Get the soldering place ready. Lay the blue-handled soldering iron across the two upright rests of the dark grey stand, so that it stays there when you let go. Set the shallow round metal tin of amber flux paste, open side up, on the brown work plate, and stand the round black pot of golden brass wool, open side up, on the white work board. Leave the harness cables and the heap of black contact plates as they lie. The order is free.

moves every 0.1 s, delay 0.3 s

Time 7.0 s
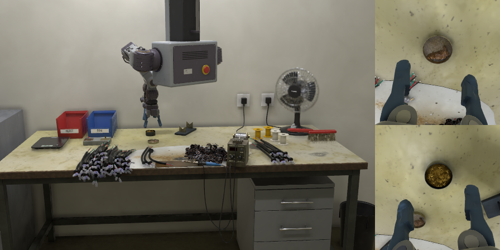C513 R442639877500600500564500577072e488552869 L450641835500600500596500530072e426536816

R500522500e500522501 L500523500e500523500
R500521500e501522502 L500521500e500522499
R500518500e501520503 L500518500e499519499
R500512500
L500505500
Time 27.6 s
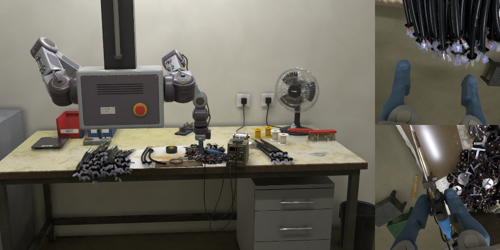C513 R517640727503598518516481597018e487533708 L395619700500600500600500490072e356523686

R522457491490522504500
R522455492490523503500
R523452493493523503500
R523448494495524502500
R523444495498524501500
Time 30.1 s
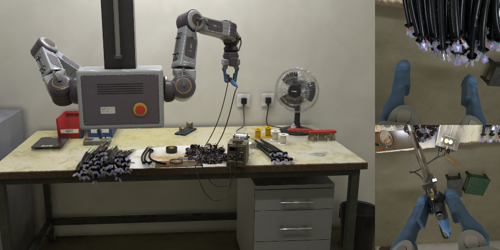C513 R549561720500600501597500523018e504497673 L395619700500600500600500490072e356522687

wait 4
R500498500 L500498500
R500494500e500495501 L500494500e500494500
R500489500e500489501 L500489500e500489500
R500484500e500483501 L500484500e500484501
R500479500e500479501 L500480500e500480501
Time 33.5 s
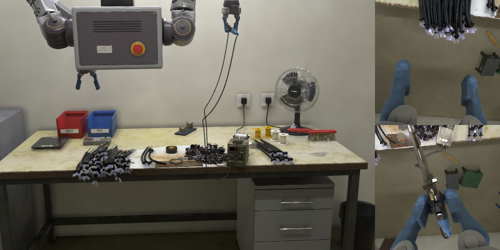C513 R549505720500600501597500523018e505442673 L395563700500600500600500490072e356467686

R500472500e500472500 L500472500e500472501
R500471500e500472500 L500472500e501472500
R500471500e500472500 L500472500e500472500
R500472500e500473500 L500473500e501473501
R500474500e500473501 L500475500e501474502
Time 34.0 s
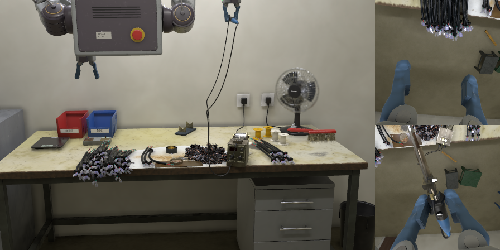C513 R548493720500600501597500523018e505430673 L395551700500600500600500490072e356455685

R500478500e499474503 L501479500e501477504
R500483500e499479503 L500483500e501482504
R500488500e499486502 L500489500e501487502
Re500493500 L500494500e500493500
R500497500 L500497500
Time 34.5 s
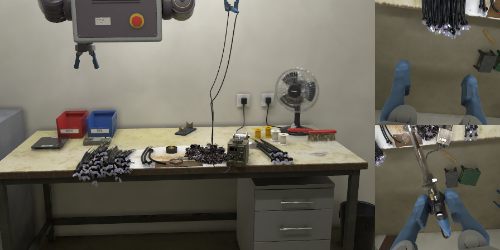C513 R549483720500600501597500523018e504420673 L395542700500600499600500490072e356445686

hold
hold
hold
hold
B504500499
B511501498
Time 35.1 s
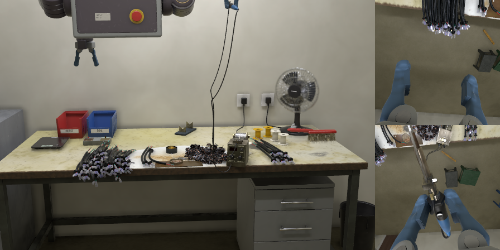C513 R548482720500600501597500523018e504418674 L395540700500600500600500490072e356444686

B519503497
B526504496
B534505494
B541506493
B548508492
B553509491
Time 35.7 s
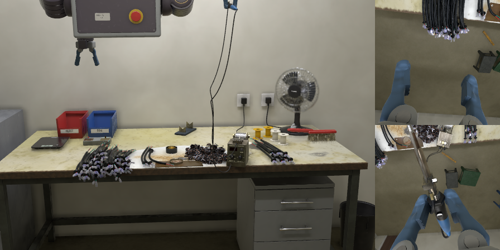C513 R548482727500600501598500522018e503418683 L394540709500600500599500489072e355443698

B558509489
B563509489
B567510488
B570510488
B572510487
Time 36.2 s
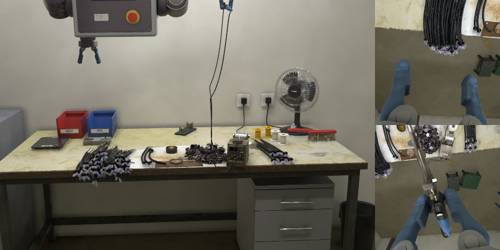C513 R545482750500600501598500519018e498418709 L390540737500600500599500486072e351443729

B574511487
B574511487
B574511487
B573511488
B571511488
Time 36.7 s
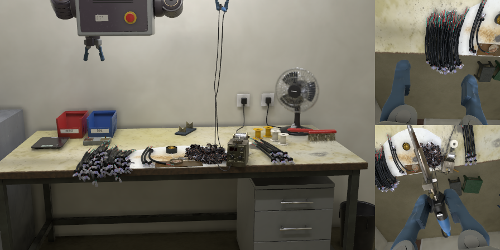C513 R542482782500600501599500514018e494418743 L387540776500600500598500481072e347443770

B567510488
B563509488
B559509490
B554508491
B549507492
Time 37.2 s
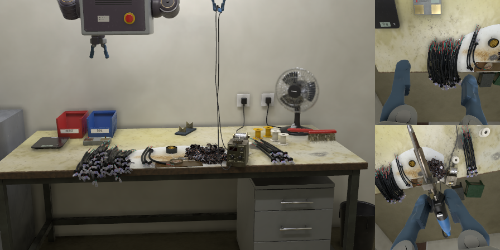C513 R541482814500600501599500510018e491418777 L386540815500600500597500477072e345443810

B542506492
B535506494
B528505495
B521503496
B513502498
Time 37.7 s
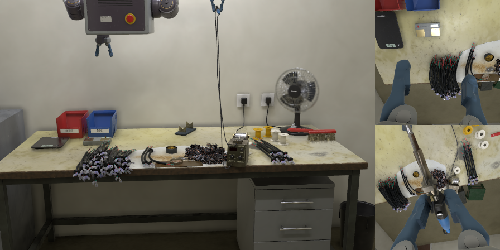C513 R541482836500600501600500507018e490418799 L386540842500600500597500474072e345443836

hold
hold
hold
hold
hold
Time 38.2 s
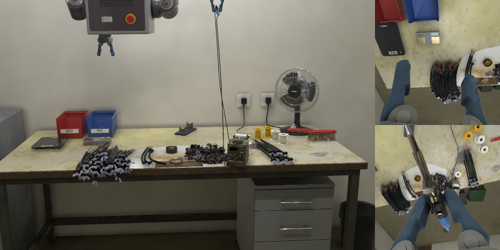C513 R541482843500600501600500506018e489418805 L386540850500600499596500473072e345443843

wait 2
R494507507499502500500 L500498500
R488516515498504500500 L500496499
R479528526497506501500 L500494498
R473536533496508501500 L500493497
R468542539496510501500 L500491497
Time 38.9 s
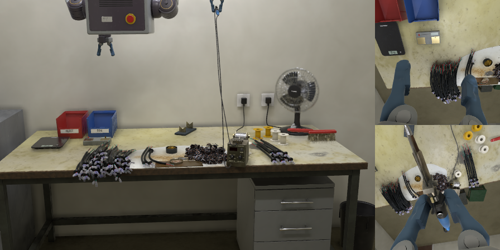C513 R539484844500600500600500504018e489418806 L386540850500600500596500473072e345443843

R466544541496510501500 L500489496
R466546542496511501500 L500487496
R466546541495511501500 L500486495
R466547541495511501500 L500486495
R466548540496511501500 L500487496
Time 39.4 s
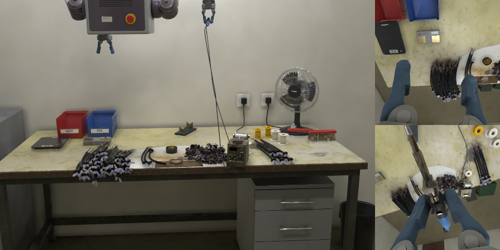C513 R527501859498600493600501491018e488424817 L386536848500600500596500473072e344440840

R468550539496510501500 L500487496
R469552538497510501500 L500488496
R470553537497509501500 L500489496
R471554536497509501500 L501490497
R472555535497509501500 L501491497
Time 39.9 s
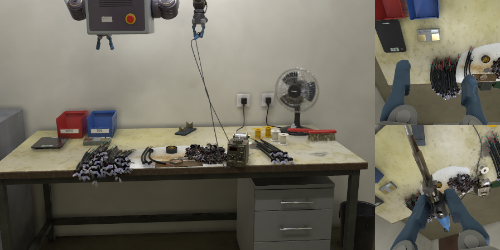C513 R513521876496599486597501476018e490438831 L386530846500600500596500473072e342437837

R473556533497509501500 L501492498
R475552530498508501500 L500494498
R478546526498507501500 L500495498
R483536521499506500500 L500496499
R488526515499505500500 L500496499
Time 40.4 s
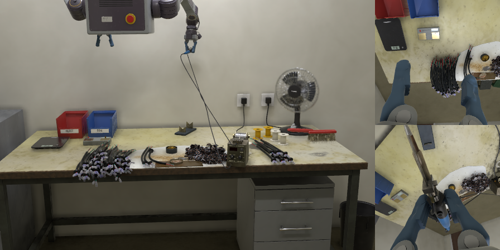C513 R502543889493598481594500465018e492461842 L386526845500600500596500473072e342435834

R494515509
hold
hold
hold
hold
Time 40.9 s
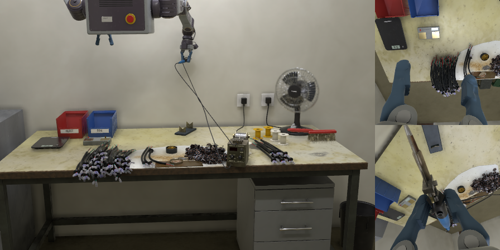C513 R497554895491598480591500459018e491476845 L386525845500600500596500473072e341434833

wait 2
R500501501 L500502500
R500504501e500505500 L500505500e499506501
R499509500e500509500 L500510500e499511501
R499514500e500514500 L500514500e499516500
R500518500e501518500 L500518500e499520499
R500522500e501523500 L500523500e500524499
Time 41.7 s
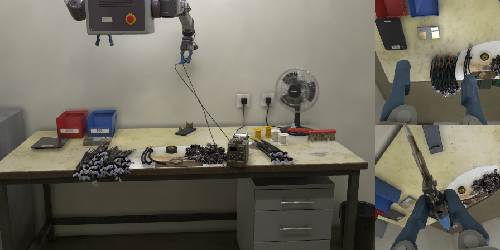C513 R497555895491598480591500459018e491478845 L386527845500600499596500473072e341436833

R500527500e501527500 L500527500e500527500
R500531500e501531500 L500531500e501529502
R500533500e501534500 L500533500e502530504
R500531500e501531500 L500531500e502529503
R500528500e500528500 L500529501e501527501
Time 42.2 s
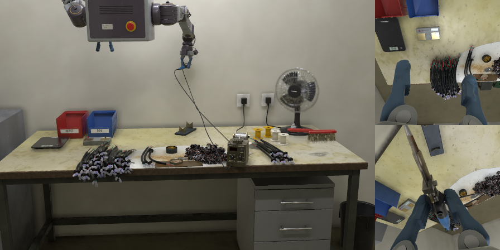C513 R497565895491598480591500459018e491487845 L386536845500600499596500473072e341445834

R500526501e500526500 L500527500e500527500
R500527500e500527500 L500527500e500527500
R500525500e500526500 L500526500e499527499
R500528500e501528500 L500528500e500528500
R500527500e500528500 L500527500e500528500
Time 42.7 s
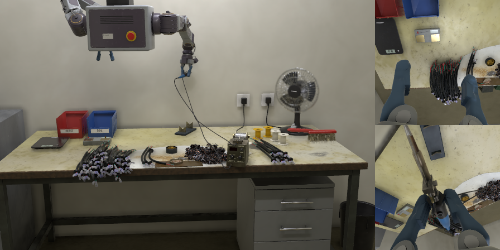C513 R497577895491598480591500459018e491500845 L386549845500600500596500473072e341457834

R500527500e500527500 L500527500e500527500
R500525500e500525500 L500526500e500526499
R500527501e500527500 L500527500e500527500
R500527501e500527500 L500527500e500527500
R500527500e500527500 L500527500e500527500
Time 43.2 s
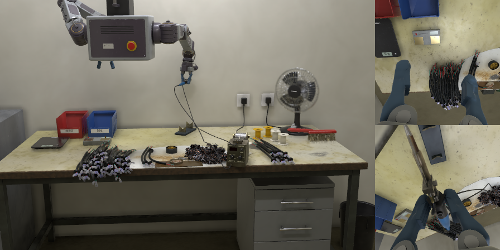C513 R497589895491598480591500459018e491511845 L386560845500600500596500473072e341468834

R500526500e501526500 L500526500e500527499
R500527500e501527500 L500527500e500528500
R500527500e501527500 L500527500e500528500
R500526500e501527500 L500527500e500527500
R500527500e501527500 L500528501e501527501
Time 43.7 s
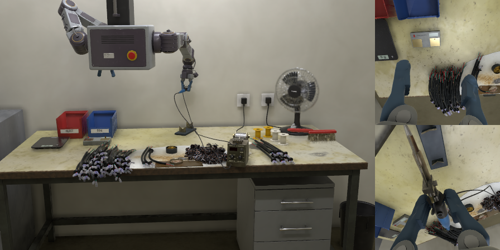C513 R497600895491598480591500459018e491522845 L386571845500600499596500473072e341479834

R500526500e501527500 L500527500e501527500
R500526500e500526500 L500526500e500527500
R500527500e500526500 L500527500e500527500
R500526500e500526500 L500526500e500526499
R500526500e500526500 L500527500e500527500
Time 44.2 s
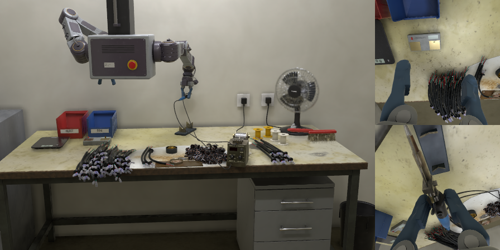C513 R497611895491598480591500459018e491533845 L386582845500600499596500473072e341490834

R500526500e500526500 L500526500e500527500
R500526500e500526500 L500526500e500527500
R500527500e500527500 L500527500e500527500
R500527500e501528500 L500527500e500527500
R500527500e501527500 L500527500e500527500
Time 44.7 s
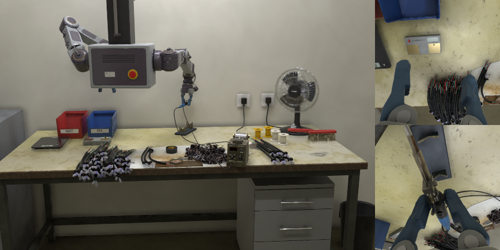C513 R497622895491598480591500459018e491544845 L386593845500600500596500473072e341501834

R500525501e500526500 L500526500e500526499
R500526501e500526500 L500526500e500527499
R500526500e500526500 L500526500e500527499
R500525500e500525500 L500525500e499527499
R501522500e501522500 L500523501e499525497
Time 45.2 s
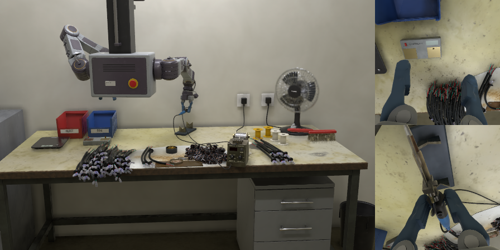C513 R497633895491598480591500459018e491555845 L386604845500600499596500473072e341512834

R500518500e501519500 L500519501e498522497
R500514500e501514500 L500514501e499516497
R500509500 L500509500e500510499
Le500505500
hold
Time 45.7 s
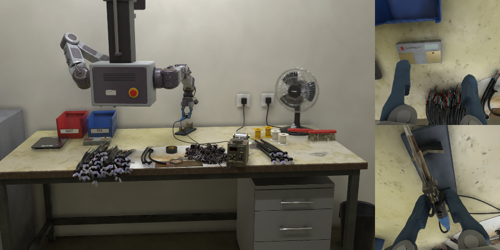C513 R497641895491598480591500459018e491564845 L386613845500600500596500473072e341522833

hold
hold
R495497502
R490493504
R485490507
R482491508 L500500500
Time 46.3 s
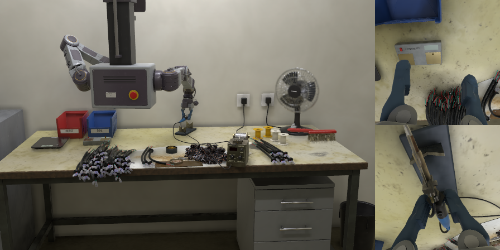C513 R497643895491598480591500459018e491565845 L386614845500600500596500473072e341523833

R481496509
R482502509
R486509506
R492514504
R499517500
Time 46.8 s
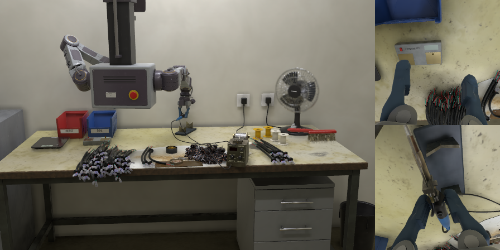C513 R491640898491598480591500459018e488567845 L386614845500600500596500473072e341523833

R504517498
R509513496
R514507494
R517503493
R518500492
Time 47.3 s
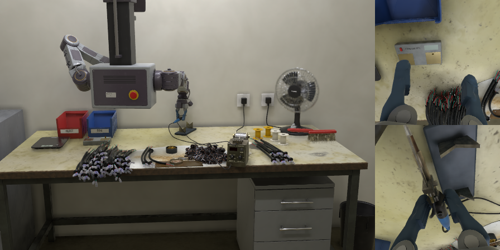C513 R488645899491598480591500459018e487574845 L386614845500600500596500473072e341523833

R516500492
R513500493
R508500496
hold
hold
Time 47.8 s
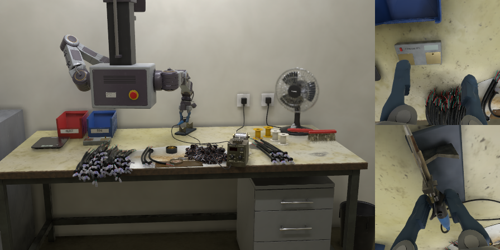C513 R495647896491598480591500459018e490569845 L386614845500600500596500473072e341523833

hold
R501505499
R501510499
R501514499
R500515500
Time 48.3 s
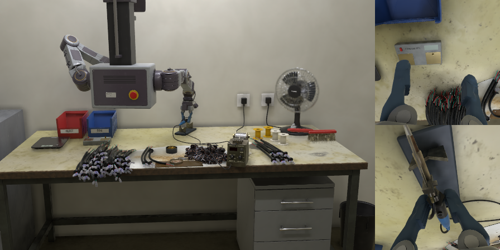C513 R496647895491598480591500459018e491569845 L386614845500600500596500473072e341523833

R500514500
R500513500
hold
hold
R500502501
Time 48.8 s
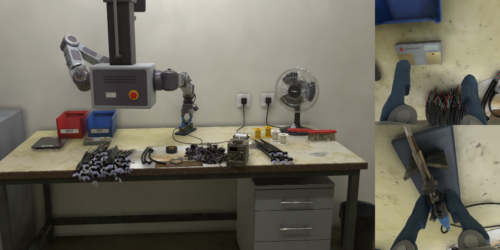C513 R497652895491598480591500459018e491576844 L386614845500600500596500473072e341523833

hold
hold
hold
hold
hold
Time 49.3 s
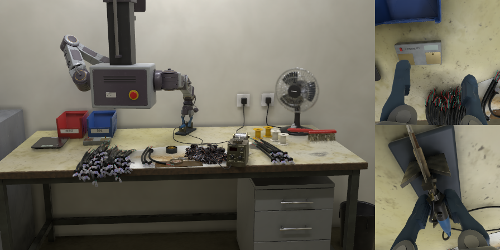C513 R497654895491598480591500459018e491578844 L386614845500600500596500473072e341523833

hold
hold
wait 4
R498493500501500500500
R497485499503500499500
R495475500504500498500
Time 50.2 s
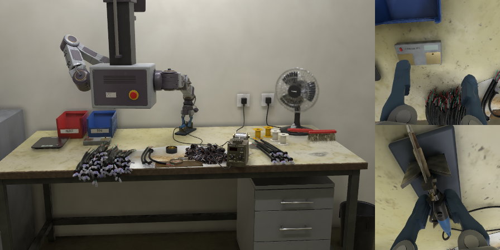C513 R497654895491598480591500459018e491578844 L386614845500600500596500473072e341523833

R494470500504500498500
R490469501
R486471502
R480478505
R475485507
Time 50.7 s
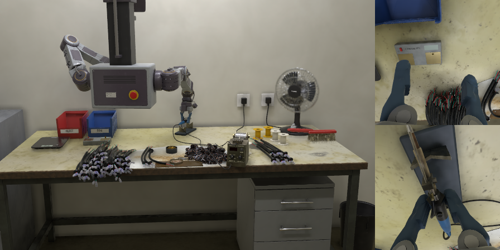C513 R495645895493599485591500459018e489562845 L386614845500600499596500473072e341523833

R472495508
R472502508
R478512506
R486519504
R494521502
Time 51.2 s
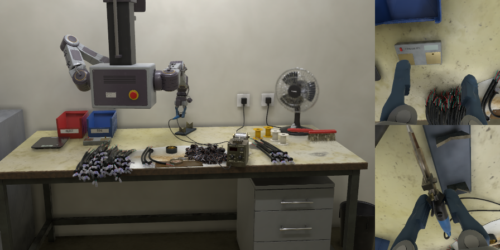C513 R485640898494599485591500459018e484559845 L386614845500600500596500473072e341523833

R498518501
R500512500
R500506500
hold
hold
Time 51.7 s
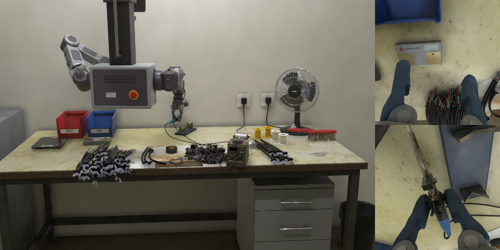C513 R482647899493599485591500459018e483567846 L386614845500600500596500473072e341523833

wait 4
R508500499
R516501498
R523501498
R525502497
R523503497
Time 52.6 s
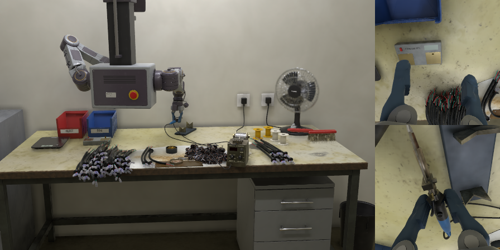C513 R483647899493599485591500459018e484567846 L386614845500600500596500473072e341523833

R520504496
R516506495
R513508495
R511510495
R510511496
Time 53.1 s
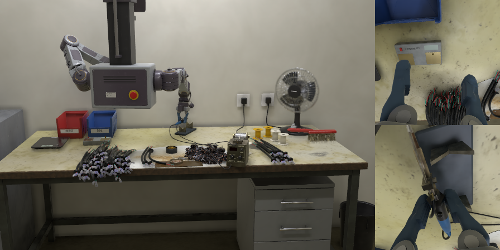C513 R492649897493599485591500459018e488568845 L386614845500600500596500473072e341523833

R508511497
R506510497
hold
hold
R500501500
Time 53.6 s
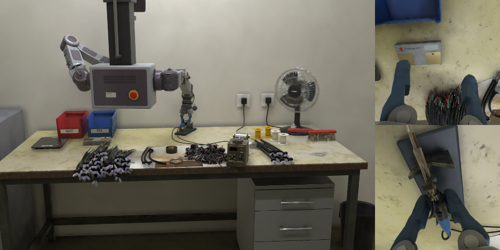C513 R496653895493599485591500459018e490571845 L386614845500600500596500473072e341523833

hold
hold
hold
R500500500500501500521
hold
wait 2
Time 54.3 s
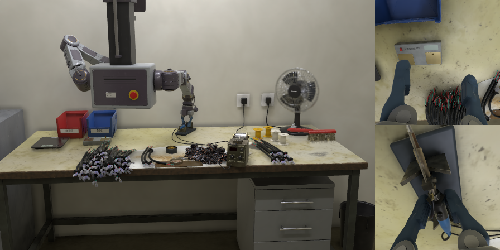C513 R497654895493599485591500459018e490572845 L386614845500600500596500473072e341523833

hold
hold
hold
R500490501
R500477502
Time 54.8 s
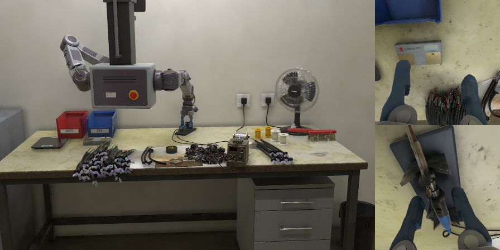C513 R497654895493599485591500458039e490572845 L386614845500600500596500473072e341523833

R501458500
R502444496
R502438485
R501439472
R501447464
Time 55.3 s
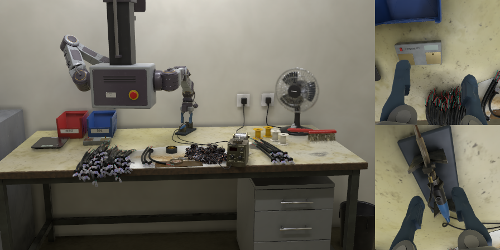C513 R497643895493599485591500458039e490561845 L386614845500600500596500473072e341523833

R500455463e488443478
R500467470499500500500
R500477479
R500487487
hold
